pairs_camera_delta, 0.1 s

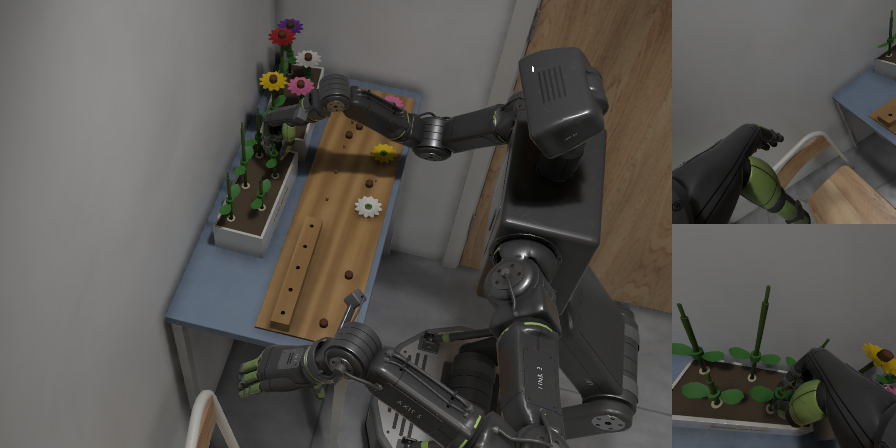R -141 -163 1798, -22 79 58, -85 -44 28, 6, tips 15 31 125, 16 59 126, 6 44 67, -10 42 60, -21 40 55. L -83 261 1283, -5 60 80, 97 23 -11, 96, tips 15 12 123, 21 -106 124, 4 -106 125, -13 -107 122, -28 -104 102. Base. Camera 2254, 5 -60 -80

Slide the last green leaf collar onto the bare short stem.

R: position x=-1 y=+12 z=+15 rotation rx=+0.0 ry=+0.5 rz=+0.6 grip=-6 thumb thumb_x=+0 thumb_y=+5 thumb_z=-2 index index_x=+1 index_y=-6 index_z=-2 middle middle_x=+0 middle_y=+0 middle_z=+0 ring ring_x=+0 ring_y=+0 ring_z=+0 little little_x=+0 little_y=+0 little_z=+0 | L: position x=+0 y=+0 z=+0 | base forward=+0 left=+0 turn_left=+0.0
